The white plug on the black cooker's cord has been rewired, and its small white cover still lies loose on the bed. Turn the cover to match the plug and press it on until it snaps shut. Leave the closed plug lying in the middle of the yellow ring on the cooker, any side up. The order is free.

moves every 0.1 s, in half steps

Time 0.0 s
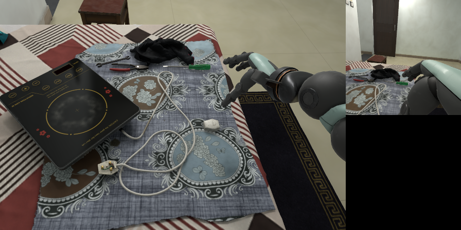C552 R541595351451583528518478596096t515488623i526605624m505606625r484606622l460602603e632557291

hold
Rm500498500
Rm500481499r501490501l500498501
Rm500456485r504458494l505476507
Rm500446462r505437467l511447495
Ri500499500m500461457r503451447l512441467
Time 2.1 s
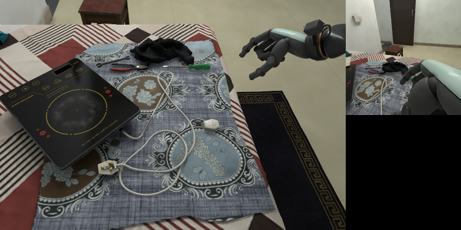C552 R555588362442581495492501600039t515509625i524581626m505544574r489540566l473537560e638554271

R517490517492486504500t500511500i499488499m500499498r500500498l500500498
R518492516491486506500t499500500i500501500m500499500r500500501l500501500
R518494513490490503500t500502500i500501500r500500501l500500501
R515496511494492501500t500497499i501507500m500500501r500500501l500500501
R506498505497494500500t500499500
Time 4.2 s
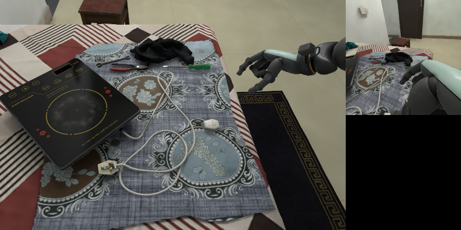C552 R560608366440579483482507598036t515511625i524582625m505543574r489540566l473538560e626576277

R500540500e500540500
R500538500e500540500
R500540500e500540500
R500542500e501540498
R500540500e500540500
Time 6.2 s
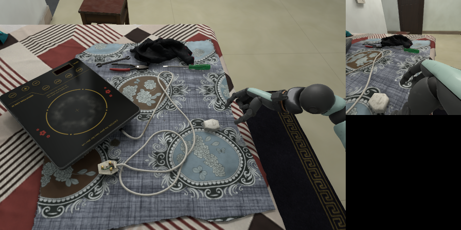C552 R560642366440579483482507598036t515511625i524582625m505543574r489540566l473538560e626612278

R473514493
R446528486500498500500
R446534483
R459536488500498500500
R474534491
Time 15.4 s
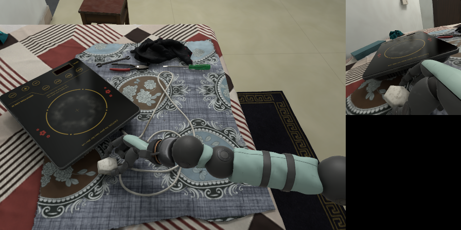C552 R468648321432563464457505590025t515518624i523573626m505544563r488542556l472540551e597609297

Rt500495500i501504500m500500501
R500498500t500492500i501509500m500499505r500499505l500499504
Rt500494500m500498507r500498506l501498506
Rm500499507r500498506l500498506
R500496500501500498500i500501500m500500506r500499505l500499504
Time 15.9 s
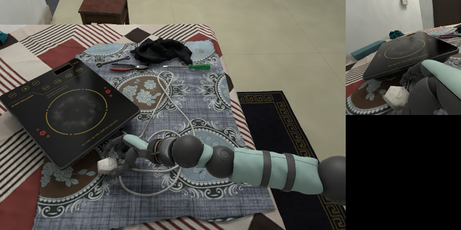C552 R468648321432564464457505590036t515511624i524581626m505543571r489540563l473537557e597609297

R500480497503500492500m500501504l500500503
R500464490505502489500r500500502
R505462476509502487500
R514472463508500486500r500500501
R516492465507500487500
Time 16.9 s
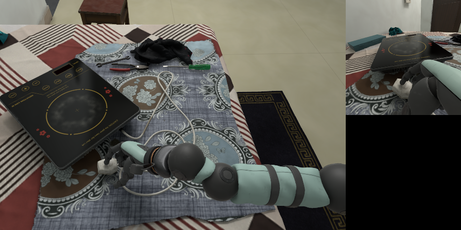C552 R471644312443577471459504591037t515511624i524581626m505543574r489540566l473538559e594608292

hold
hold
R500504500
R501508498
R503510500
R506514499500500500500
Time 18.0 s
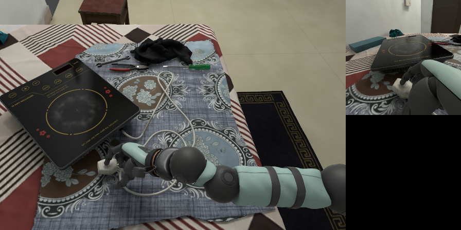C552 R471645312440575472459501591037t515511624i524581625m505543574r489540566l473538559e596609292

Ri500501501
hold
hold
hold
R508518499
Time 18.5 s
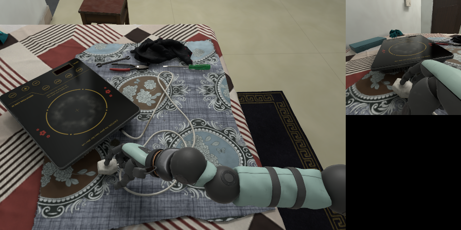C552 R471645312440575472459501591037t515511624i524581626m505543574r489540566l473538559e596609292

R506512499
R502506501i500501500
R500500503
R502494501
R498488503
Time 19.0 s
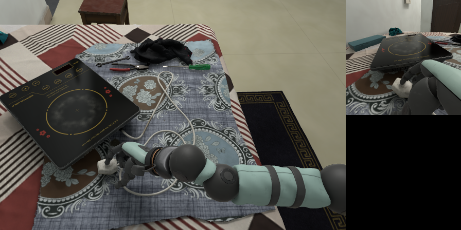C552 R472644313442577471459503591037t515511624i524582626m505543574r489540566l473538559e595609292

R490486517496498499500i500499500
R484490535492496501500
R484498543492498501500
R487504535494498501500
R493502517496498502500
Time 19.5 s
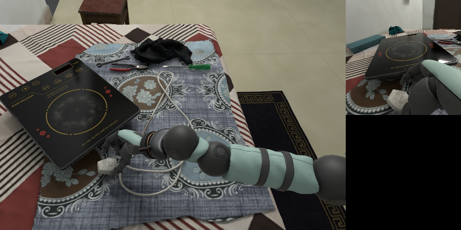C552 R468643321443574466457508590037t515511624i524581626m505544574r489540566l473538559e592607296

hold
hold
R500502500
hold
R500512500
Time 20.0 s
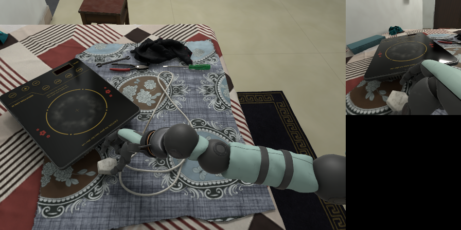C552 R468643321442574465457508590037t515511624i524581626m505544574r489540566l473538559e592607297

R500524500500498500500
R501526498
R500522500500498500500
R500512500
hold
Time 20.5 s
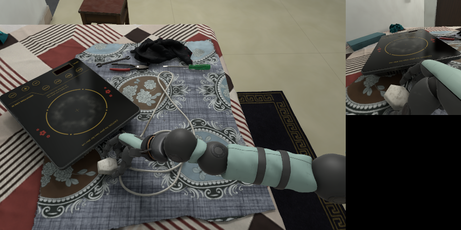C552 R468648321443574464455508589037t515511624i524581626m505544574r489540566l473538559e592607297

R500500500
hold
R500502500t500501500i500498500
R500506500t500505500i499495500
R500508500
Rt500504500i499495500
R500502500t500503500i499495500
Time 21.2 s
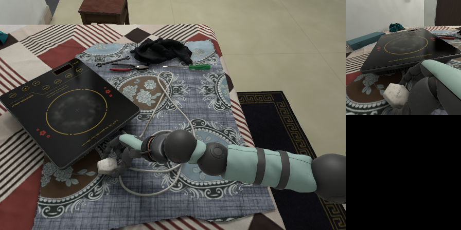C552 R468649321443574464455508589029t515515624i523576626m505544574r489540566l473538559e592607297

Rt500503500i499495500
Rt500504500i499495500
R500500500t500504500i499494500
Rt500499500i500499500
Rt501509499i499490498m500500499r500500499l500500499
Rt502519496i499481494m500500497r500500497l500500497
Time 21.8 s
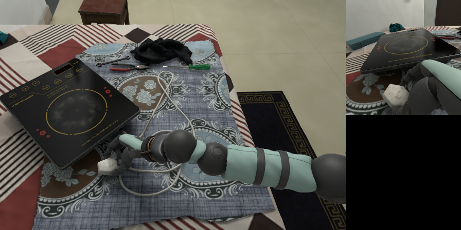C552 R468650321443574464455508589023t515518624i522570626m505544573r489540565l473538559e592607297

Rt502527493i498475491
Rm500500497r500500497l500500498
Rt504527493i498475491m500500497r500500497l500500498
Rm500500497r500500497l500500498
R500498500i498474491m500500497r500500497l500500498
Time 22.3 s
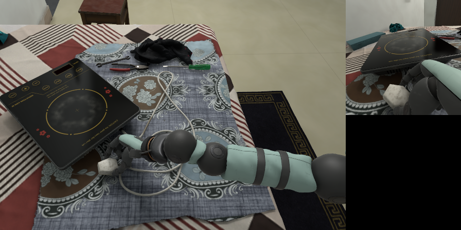C552 R468649321443574464455508589021t513520624i522569626m505544568r489540560l473538555e592607297

R500480500500504500500
R500456500500508500500m500500497r500501497l500501498
R496432502501510498500
R490418510501512498500t506526493m500500497l500501498
R475420531498514499500m500501498r500501499
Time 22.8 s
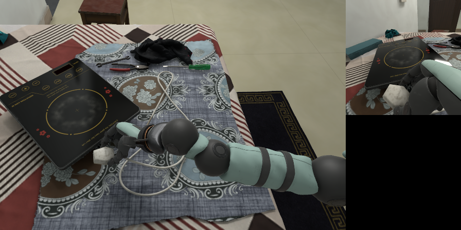C552 R467634323440574470463508593021t513520624i522569626m505544564r488541557l473539552e589606296

R461432551498516499500
R450454570500516500500m500501499r500502499l500501499
R445476576500516500500
R443492582501518498500
R443500582501518498500
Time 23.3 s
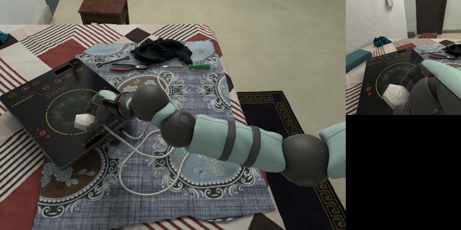C552 R452626343437575479479509597022t513520624i522569626m505545563r488543556l472540551e571596301

R443506579500516500500
R448512576500514500500
R457516563500512500500
R466516547500510500500
R477518528500508500500t507527493
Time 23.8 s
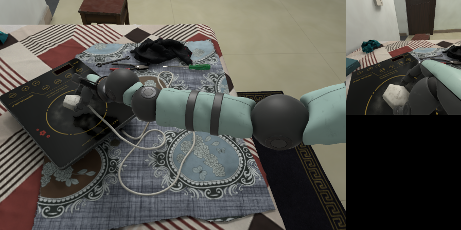C552 R440629361435575486490510599022t513520624i522569626m505545563r488543556l472540551e554579310

R487516518500506500500
R496510509
hold
R500502500
hold
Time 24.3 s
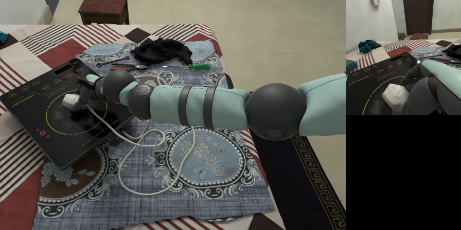C552 R439631362435575487492510599022t516520624i522569626m505545563r488543556l472540551e550574312

Rt504527493
hold
R500500500501500498500
R497506500504498498500
R496512499505494496500
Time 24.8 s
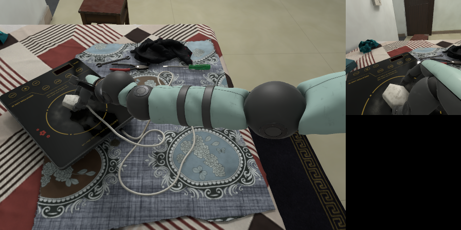C552 R438632362436576488490508599022t515520624i522569626m505545563r488543556l472540551e549573312

R496514499504494495500
R497510500502496497500
R499504502
R502502501501498498500
hold
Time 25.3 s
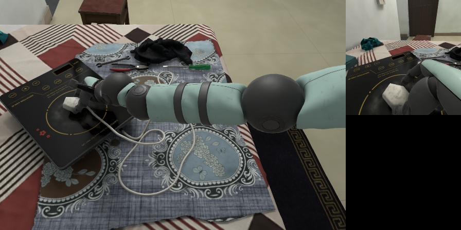C552 R438634362438578487487506599022t515520624i522569626m505545563r488543556l472540551e548569313

R500500500500500500500
Rt502521496i498480494
R500502500t501507499i500493498
Rt500499500i500501500
hold
hold
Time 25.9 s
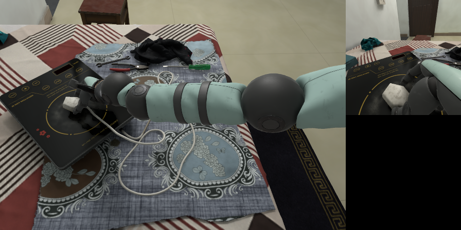C552 R438634362438577487487506599025t515517624i523571626m505545563r488543556l472540551e548569313

Rt500499500i500501500
Rt500497500i500503500
Rt500494500i501508500m500499503r500499503l500499502
Rt500493500i501510500m500499506r500499505l500499504
R498496499t500492500i501510500m500500506r500499505l500499504
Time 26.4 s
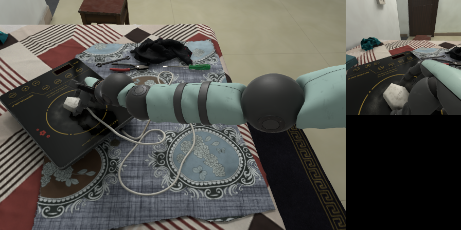C552 R438634362438577487487506599036t515511624i523580626m505544567r488542560l473539554e547569313

Rt500493500i501508500m500500506r500499505l500499505
Rt500496500m500500505r500499505l500499504
Rt500499500m500499504r500499504l500499504
hold
hold
R503480502500498500500m500500501
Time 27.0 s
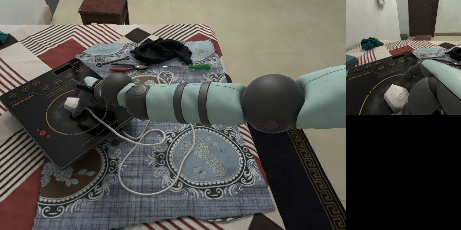C552 R438634362438577487487506599044t515506624i524586626m505543573r489540566l473537560e548569313

R508460503500496500500
R521448505500494500500
R531442508500492500500
R546440511500492500500
R559442513500492500500
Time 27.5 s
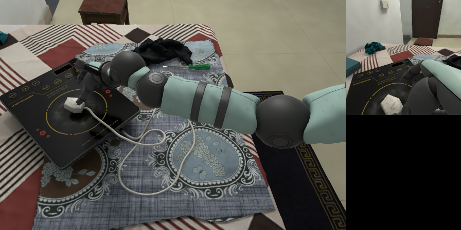C552 R445620364439578484482506598044t515506624i524586626m505543574r489540566l473537560e558583313

R568450515499490502500
R572460517499490502500
R567470516500492500500
R555476513500494500500
R533486506500496500500
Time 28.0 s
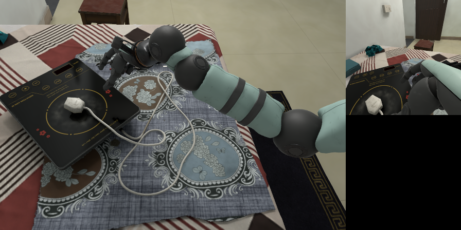C552 R463609368440577479475506597044t515506624i524586626m505543574r489540566l473537560e572594315

hold
hold
hold
hold
hold
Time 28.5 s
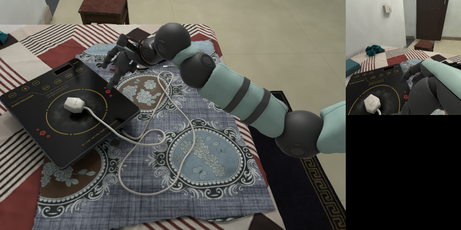C552 R465609368440577479474506596044t515506624i524586626m505543574r489540566l473537560e573595315

R500500500
hold
hold
hold
hold
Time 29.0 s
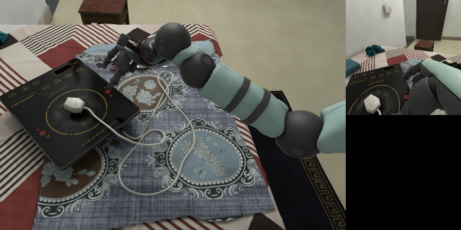C552 R465609368440577479474506596044t515506624i524586626m505543574r489540566l473537560e573595315

hold
hold
hold
hold
hold
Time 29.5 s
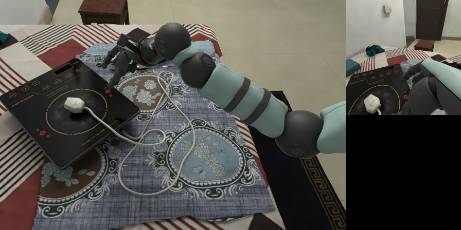C552 R465609368440577479474506596044t515506624i524586626m505543574r489540566l473537560e573595315

done
